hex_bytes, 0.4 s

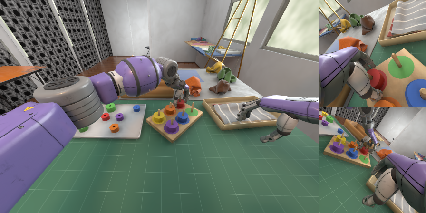R 274 239 214, -7 98 16, -36 -18 92, 60, tips 15 9 125, 21 84 125, 4 84 125, -13 85 122. L 107 318 454, 0 100 0, -73 0 -69, 60, tips 15 -9 124, 24 -84 125, 6 -84 125, -10 -40 64. Base. Head 0 37. Camera 361, 0 60 80, 100 0 0

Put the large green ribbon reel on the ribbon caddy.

80080080080080080060B80080080080080080080080080080080080080580078F8008008005FB8008008008008008008008008008077FE80E800800800800800
